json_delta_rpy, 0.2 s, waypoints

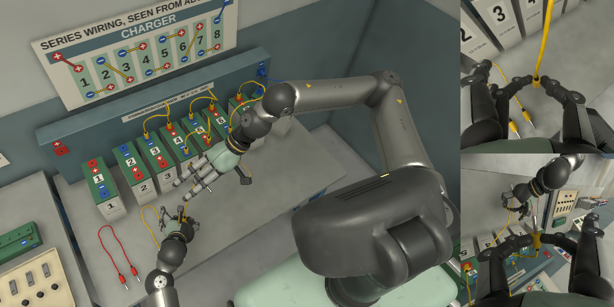R 460 37 1136, 6 62 -78, -21 78 59, 9, tips 0 -15 128, 23 83 143, 0 11 130, -23 80 144. L 512 91 859, 61 -41 -68, -62 -78 -9, 9, tips 0 13 144, 23 -79 144, 0 -14 145, -23 -78 145. Base. Camera 48 217 1918, 48 -31 -82, -51 -86 2

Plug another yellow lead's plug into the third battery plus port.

{"right": {"position": {"x": 20.4, "y": -8.3, "z": -21.4}, "rotation": {"roll": 4.9, "pitch": -8.1, "yaw": 4.3}, "grip": 0.00, "thumb": {"thumb_x": 0.0, "thumb_y": 8.1, "thumb_z": -4.1}, "index": {"index_x": 0.0, "index_y": 4.9, "index_z": -3.6}, "middle": {"middle_x": 0.0, "middle_y": -14.5, "middle_z": -8.6}, "ring": {"ring_x": 0.0, "ring_y": -2.2, "ring_z": 0.2}}, "left": {"position": {"x": 11.1, "y": 21.1, "z": 49.3}, "rotation": {"roll": -0.3, "pitch": -2.1, "yaw": 3.8}, "grip": 0.00, "thumb": {"thumb_x": 0.0, "thumb_y": -20.3, "thumb_z": -10.8}, "index": {"index_x": 0.0, "index_y": 0.6, "index_z": 0.3}, "middle": {"middle_x": 0.0, "middle_y": 31.4, "middle_z": -17.9}, "ring": {"ring_x": 0.0, "ring_y": -0.4, "ring_z": -0.1}}, "base": {"forward": 0.0, "left": 0.1, "turn_left": 0.0}}
